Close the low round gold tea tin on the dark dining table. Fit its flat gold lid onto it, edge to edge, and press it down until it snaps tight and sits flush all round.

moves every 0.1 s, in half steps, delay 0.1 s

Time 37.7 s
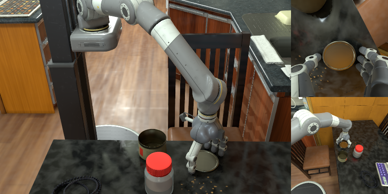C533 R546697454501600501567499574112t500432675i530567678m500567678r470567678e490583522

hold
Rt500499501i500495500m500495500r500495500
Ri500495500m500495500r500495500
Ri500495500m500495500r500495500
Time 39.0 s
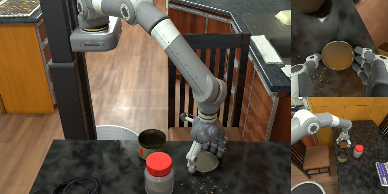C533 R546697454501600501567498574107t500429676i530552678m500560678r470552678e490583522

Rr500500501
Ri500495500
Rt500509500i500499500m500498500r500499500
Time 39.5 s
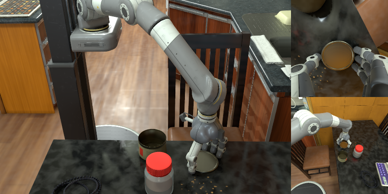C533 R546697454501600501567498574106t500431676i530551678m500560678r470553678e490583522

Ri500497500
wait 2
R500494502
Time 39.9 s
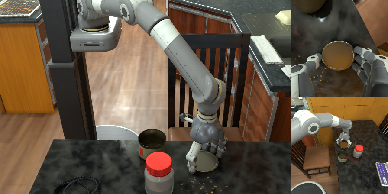C533 R546697454501600501567498574104t500433675i530552678m500560678r470553678e490583522

R500478502
R500456502
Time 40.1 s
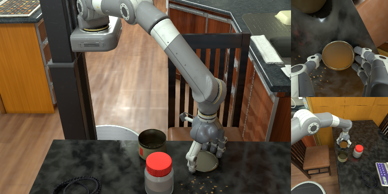C533 R546696454501600501567498574104t500433675i530552678m500560678r470553678e490583522

R496438502502500502500
R488424502
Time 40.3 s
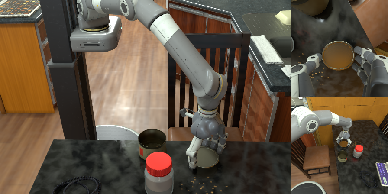C533 R546688454501600502567498574104t500433675i530552678m500560678r470553678e489577523

R478414504502500504500
R456414512504500504500
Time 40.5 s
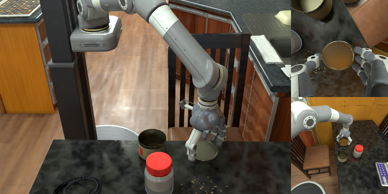C533 R544679455500600502567499574104t500433675i530552678m500560678r470553678e487570524

R436426518504500504500
R418446521504500504500
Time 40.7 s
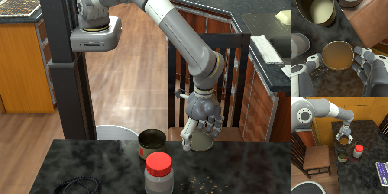C533 R539672456499600503567498574104t500433675i530552678m500560678r470553678e486565525

R406468525506500506500
R404486525506500506500
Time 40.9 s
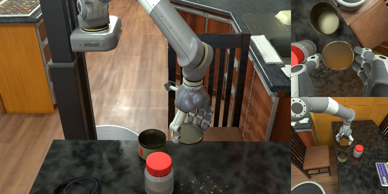C533 R526666459497600504567499574104t500433675i530552678m500560678r470553678e478552528

R408498523506500504500
R420504521506500504500
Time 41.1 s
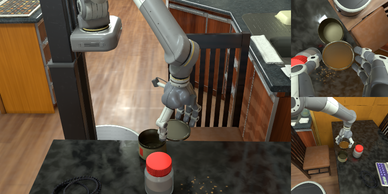C533 R516666462496600506567498574104t500433675i530552678m500560678r470553678e472547529

R434504518504502506500
R450504512
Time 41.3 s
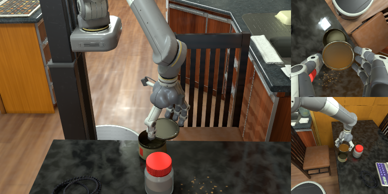C533 R509667464494600507567498574104t500433675i530552678m500560678r470553678e469544530

R464502510504500504500
R480502506
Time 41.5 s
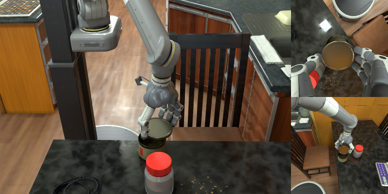C533 R505667465494599508568499574104t500433675i530552678m500560678r470553678e468543530

R494502502
hold
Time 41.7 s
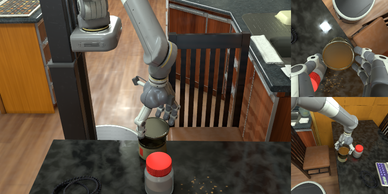C533 R503667465493599509567498574104t500433675i530552678m500560678r470553678e468543530

hold
R500512500
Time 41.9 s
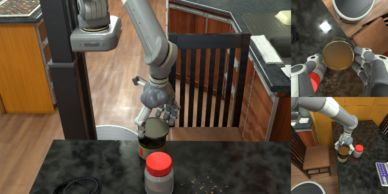C533 R503667465493599509567498574104t500433675i530552678m500560678r470553678e468543530

R500524500500500498500
R500532502
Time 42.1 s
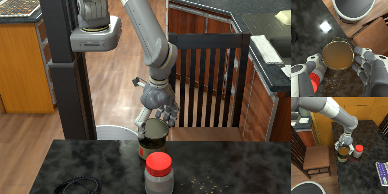C533 R503669465493599509567498574104t500433675i530552678m500560678r470553678e468543530

R496534504
R496530504
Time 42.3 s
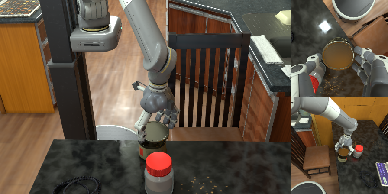C533 R503674466493599509567498574104t500433675i530552678m500560678r470553678e468546528

R498522502498500500500
R498516502
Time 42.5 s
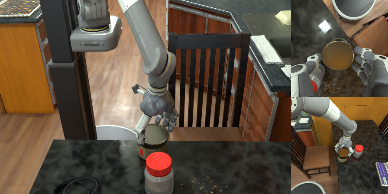C533 R503676466493599509567498574104t500433675i530552678m500560678r470553678e468546527

R498512504
R496508504
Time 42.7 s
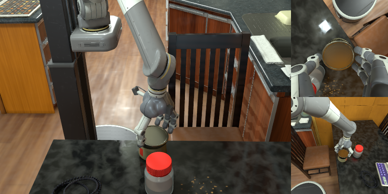C533 R503678466493599509567498574104t500433675i530552678m500560678r470553678e468547527

R494502506
R494500506
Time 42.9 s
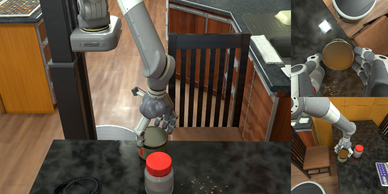C533 R502678466493599509567498574104t500433675i530552678m500560678r470553678e468547527

R494500506
R496502504498500496500
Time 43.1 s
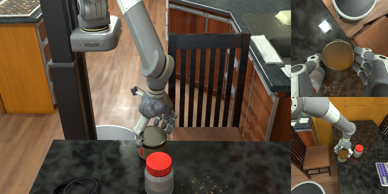C533 R502678467493599508567498574104t500433675i530552678m500560678r470553678e468547527

R496502504494500494500
R496502504492500494500
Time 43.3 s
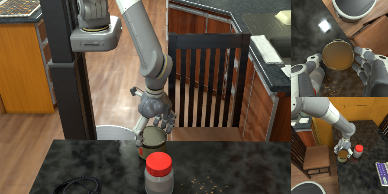C533 R501679468495600507567498574104t500433675i530552678m500560678r470553678e467546527

R498502502494500492500
R498504502494500492500
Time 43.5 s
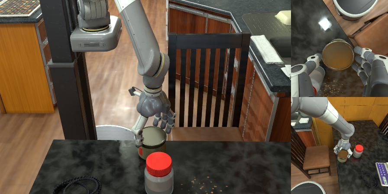C533 R501679468499600504567498574104t500433675i530552678m500560678r470553678e465543528

R496504502494500494500
R498502502
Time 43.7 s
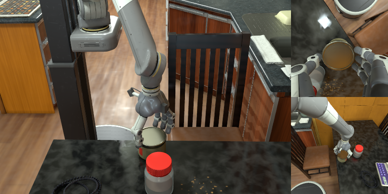C533 R501679468501600502567498574104t500433675i530552678m500560678r470553678e464542529

R500502500498500498500
hold
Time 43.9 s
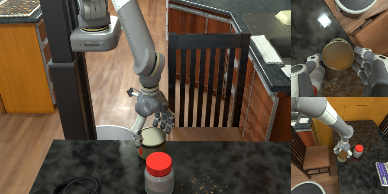C533 R501679468501600501567498574104t500433675i530552678m500560678r470553678e464542529

hold
hold
hold
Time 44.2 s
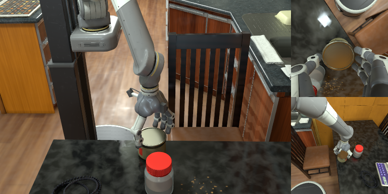C533 R501680468502600501567498574104t500433675i530552678m500560678r470553678e463542529

R500502500t500511501i500493500m500494501r500492500
R500504500t500518501i500490500m500490501r500489500
R500506500t500523500i500487499m500488500r500487499
R500510500t500523500
R500516502t500523500
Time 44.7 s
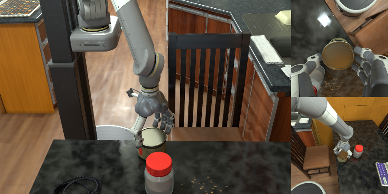C533 R501680468502600501567498574102t500433675i530551678m500559678r470552678e463542529

R498518502
R498522500
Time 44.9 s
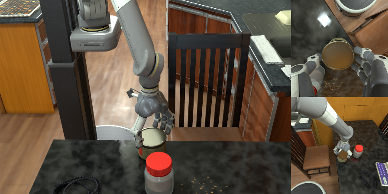C533 R501680468502600501567498574103t500433675i530551678m500559678r470552678e463542529

R498524500
R500524500t500524500i500489500r500489500
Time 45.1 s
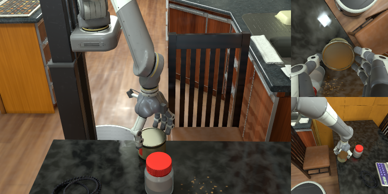C533 R501681468502600501567498574103t500434675i530552677m500560678r470552678e463543528

R500526500
hold
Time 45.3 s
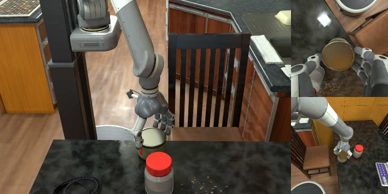C533 R501681468502600501567498574103t500434675i530552677m500560678r470552678e464543528

hold
R498514502
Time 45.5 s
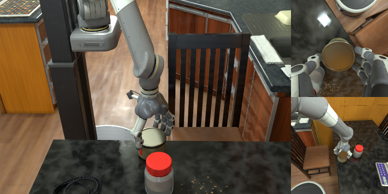C533 R501682468502600501567498574103t500434675i530552678m500560677r470552678e464544528

R498508502
R498504502
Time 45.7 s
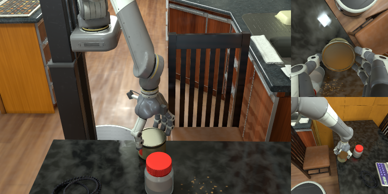C533 R501682468502600501567498574103t500434675i530552678m500560677r470552678e464543528

R498498502
R498496502
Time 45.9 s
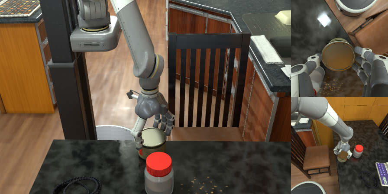C533 R501681468502600501567498574103t500434675i530553678m500560678r470552678e463543528

R500494502
R502494500
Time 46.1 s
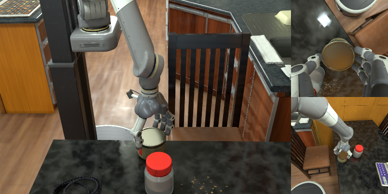C533 R500681468502600501567498574103t500434675i530553678m500560678r470552678e463543529

R500496500
hold
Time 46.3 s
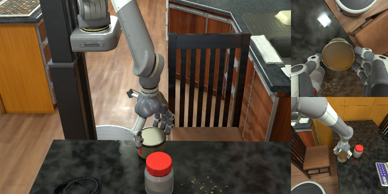C533 R501680468502600501567498574103t500434675i530553678m500560678r470552678e463542529

hold
R500502500
R500504500t500517501i500490500m500491501r500492500
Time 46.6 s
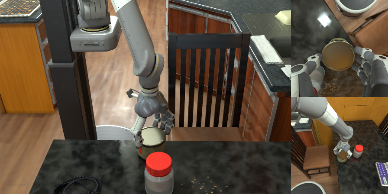C533 R500680468502600501567498574103t500434675i530553678m500560678r470552678e463542529

Rt500506500i500497500m500497500r500497500
Rt500499500i500501500m500501500r500501500
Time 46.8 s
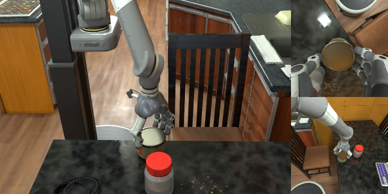C533 R500681468502600501567498574103t500434675i530553678m500561678r470552678e464543528

Rt500498500i500502500m500502500r500502500
Rt500497500i500503500m500503500r500503500
Rt500496500i500504500m500504500r500504500
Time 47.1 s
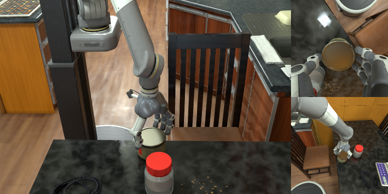C533 R500681468502600501567498574107t500432675i530555678m500562678r470554678e464543528

Rt500490500i500516500m500510500r500517500
Rt500494500i500514500m500507500r500515500
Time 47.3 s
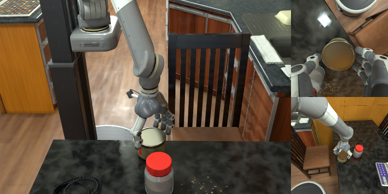C533 R500681468502600501567498574110t500430675i530556678m500564678r470556678e464543528

Rt500499501m500503500
Rr500503500
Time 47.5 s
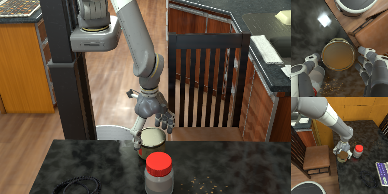C533 R501681468502600501567498574122t500425675i530569678m500571678r470569679e464543528

Rt500502500
Rt500501500
R500498500t500499500i500502500m500502500r500501500
R500478500t500498500
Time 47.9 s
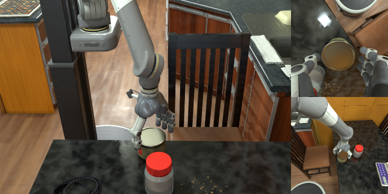C533 R500681468502600501567498574119t500428676i530570678m500570678r470571679e464543529

R500456500
R500436500
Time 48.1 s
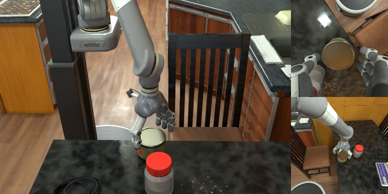C533 R501679468502600501567498574121t500427676i530571678m500571678r470571679e463542529

R500424500
R500424500
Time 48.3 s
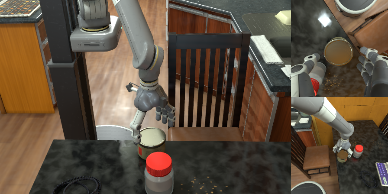C533 R500672468502600500567498574122t500426676i530571678m500572678r470571679e462538532

R500430500
R500442500
